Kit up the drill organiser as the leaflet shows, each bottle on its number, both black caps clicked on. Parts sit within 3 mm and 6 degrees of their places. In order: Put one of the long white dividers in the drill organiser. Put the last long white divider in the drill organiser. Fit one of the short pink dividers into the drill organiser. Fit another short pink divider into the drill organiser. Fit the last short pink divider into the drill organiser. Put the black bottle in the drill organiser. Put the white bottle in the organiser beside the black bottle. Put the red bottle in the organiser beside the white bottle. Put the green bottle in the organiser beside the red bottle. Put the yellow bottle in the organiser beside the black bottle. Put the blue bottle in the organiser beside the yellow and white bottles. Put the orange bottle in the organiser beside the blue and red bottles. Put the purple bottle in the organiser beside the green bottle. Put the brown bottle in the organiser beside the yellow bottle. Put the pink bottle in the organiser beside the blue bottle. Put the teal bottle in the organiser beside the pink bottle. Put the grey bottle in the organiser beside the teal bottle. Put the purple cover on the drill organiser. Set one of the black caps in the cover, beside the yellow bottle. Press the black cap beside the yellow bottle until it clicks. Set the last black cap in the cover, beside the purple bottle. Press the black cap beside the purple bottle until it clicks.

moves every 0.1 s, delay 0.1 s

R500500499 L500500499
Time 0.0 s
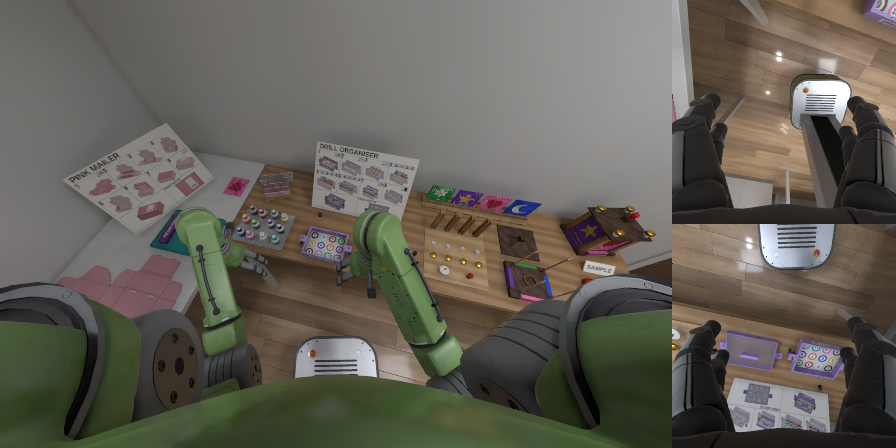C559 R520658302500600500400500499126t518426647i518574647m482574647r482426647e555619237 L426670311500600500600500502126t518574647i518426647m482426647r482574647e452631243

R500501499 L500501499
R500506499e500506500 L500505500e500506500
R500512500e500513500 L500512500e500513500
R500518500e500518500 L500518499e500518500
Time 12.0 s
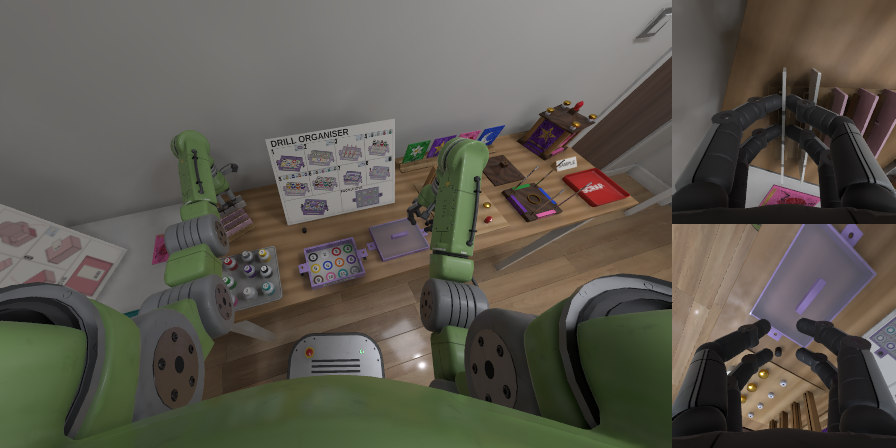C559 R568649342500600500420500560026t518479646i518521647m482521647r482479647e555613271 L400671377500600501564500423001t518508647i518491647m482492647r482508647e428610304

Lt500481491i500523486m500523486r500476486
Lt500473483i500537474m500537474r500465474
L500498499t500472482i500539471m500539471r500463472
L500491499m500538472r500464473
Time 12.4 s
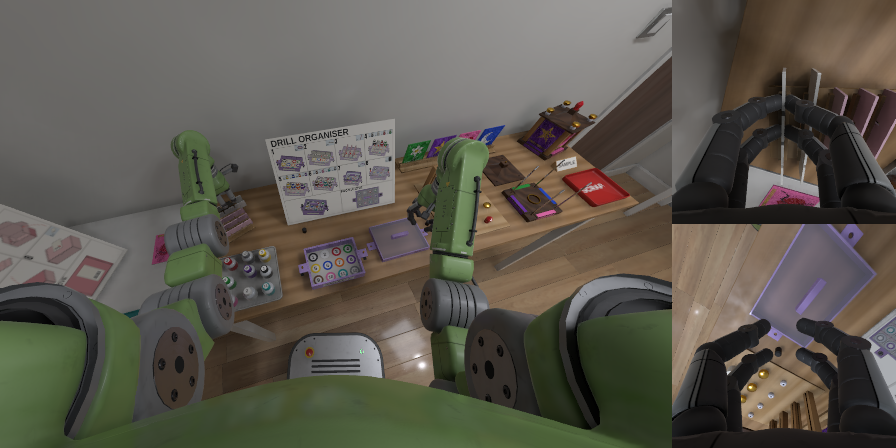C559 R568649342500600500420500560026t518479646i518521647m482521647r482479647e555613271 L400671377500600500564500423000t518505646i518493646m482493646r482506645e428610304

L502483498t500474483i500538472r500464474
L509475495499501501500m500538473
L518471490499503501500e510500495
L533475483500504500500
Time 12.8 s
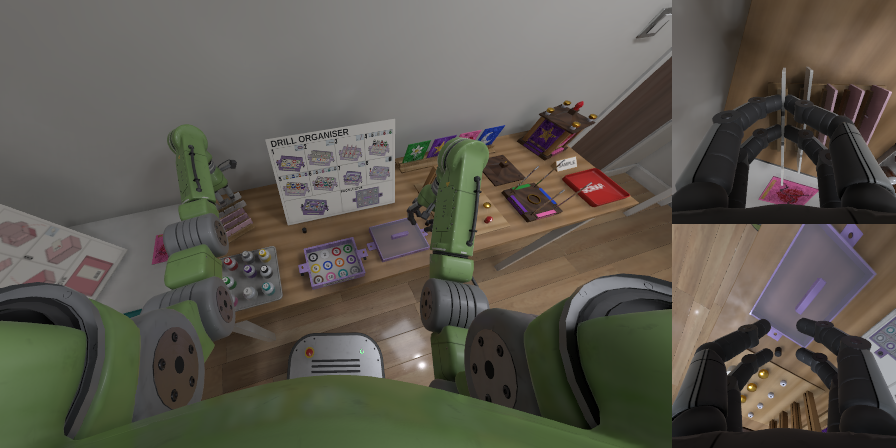C559 R568649342500600500420500560026t518479646i518521647m482521647r482479647e555613271 L401665376500600500563500422000t518505645i518493646m482493645r482505645e429608303

L546484477499505500500
L553493473499506500500
L555498472499506500500
L555500472499506500500
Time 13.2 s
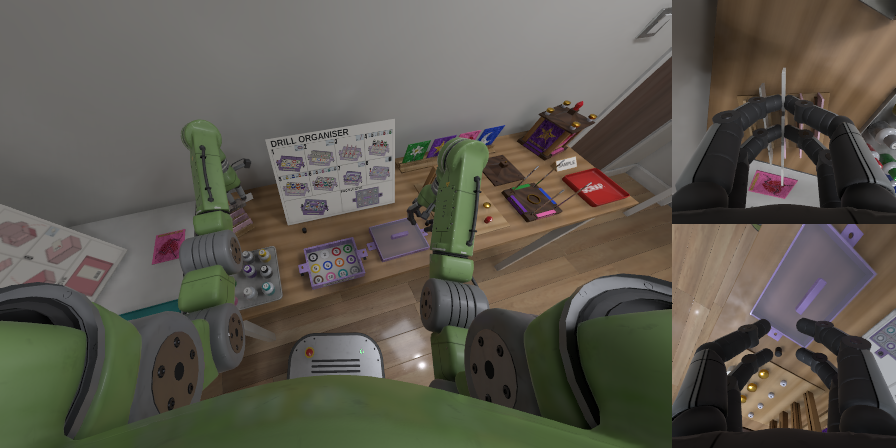C559 R568649342500600500420500560026t518479646i518521647m482521647r482479647e555613271 L418657368499600501557501418000t518505645i518493646m482493645r482505645e438613294

L555500473499506500500
L555500473498507500500
L555501472498507500500
L555501472499507499500
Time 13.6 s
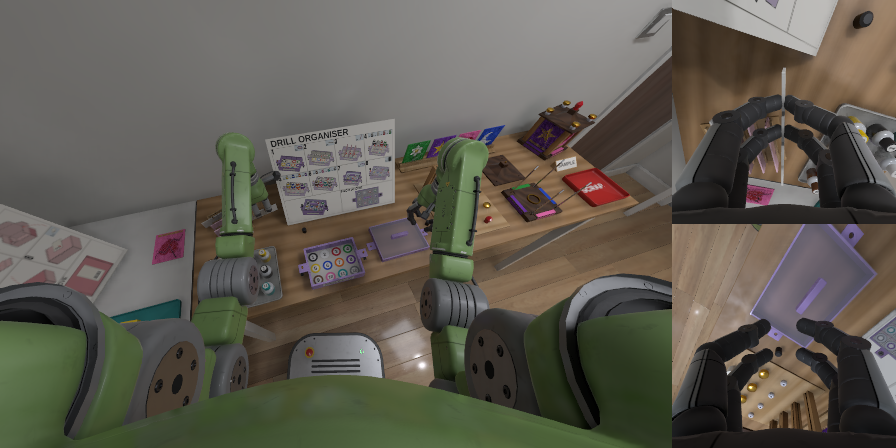C559 R568649343500600500420500560026t518479646i518521647m482521647r482479647e555613271 L441657357497600500549502413000t518505645i518493646m482493645r482505645e448616282

L554500472499506499500
Re500501501 L555500472499506500500e515493479
L555501472499507500500
L555501472499507500500
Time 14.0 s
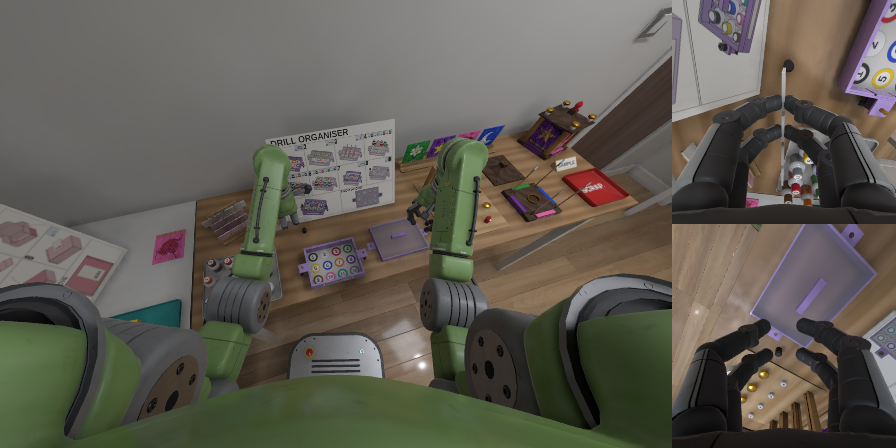C559 R568650343500600500420500560026t518479646i518521647m482521647r482479647e555613271 L465658345497600500541501409000t518505645i518493646m482493645r482505645e456616272

L554501472499506500500e512502488
L554500472499506500500
L552501473499505499500
L547501476499504499500i500539472r500465475
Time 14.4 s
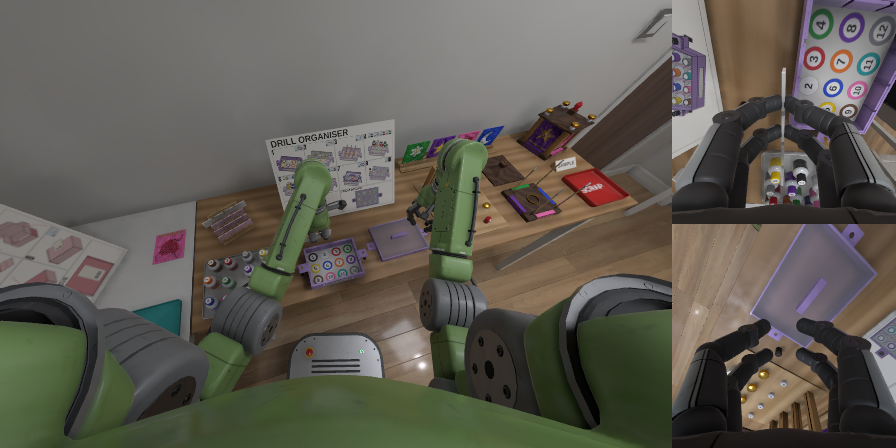C559 R568650343500600500420500560026t518479646i518521647m482521647r482479647e555614271 L488658334496600500532501405000t518505645i518493646m482493645r482505645e461615265

L539504480499504500500
L524509488
L509514494500501499500
L501510498
